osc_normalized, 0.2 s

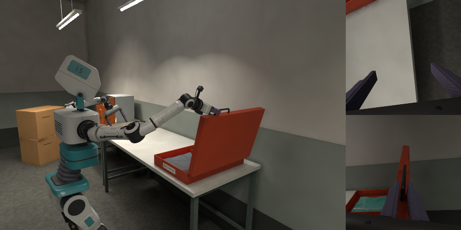R 631 -647 1295, 95 2 -30, -6 -97 -24, 18. L 480 277 1061, 41 -22 -89, -91 2 -42, 126. Base. Camera -379 -1441 1512, 64 75 -19, 76 -65 1

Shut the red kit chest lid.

[0.001, 0.060, 0.015, -0.041, -0.007, -0.004, 0.72, 0.000, 0.000, 0.000, 0.000, 0.000, 0.000, -0.97, 0.000, 0.000, 0.000]
